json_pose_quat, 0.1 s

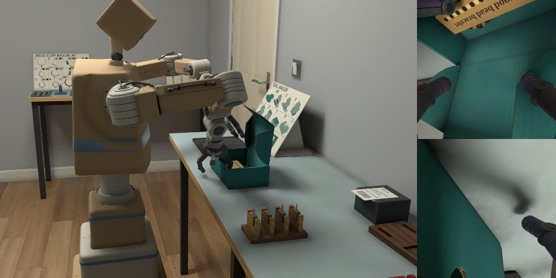R 373 57 21, 14 45 -88, -92 39 5, 71, tips 0 -44 146, 0 44 146. L 469 73 154, 42 -53 -74, 57 79 -25, 69, tips 0 42 147, 0 -44 146. Base. Camera -59 -1432 589, 25 93 -27, 97 -26 2
{"right": {"position": [0.373, 0.057, 0.021], "rotation": [0.187, -0.531, 0.812, 0.154], "gripper": 0.071, "thumb": [0.000, -0.044, 0.146], "index": [0.000, 0.044, 0.146]}, "left": {"position": [0.469, 0.073, 0.154], "rotation": [0.292, 0.245, 0.899, -0.217], "gripper": 0.069, "thumb": [0.000, 0.042, 0.147], "index": [0.000, -0.044, 0.146]}, "base": [0.000, 0.000, 0.000]}

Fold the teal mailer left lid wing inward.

{"right": {"position": [0.372, 0.056, 0.011], "rotation": [0.171, -0.529, 0.815, 0.165], "gripper": 0.078, "thumb": [0.000, -0.051, 0.147]}, "left": {"position": [0.451, 0.107, 0.158], "rotation": [0.245, 0.318, 0.871, -0.282], "gripper": 0.072, "thumb": [0.000, 0.045, 0.146]}}
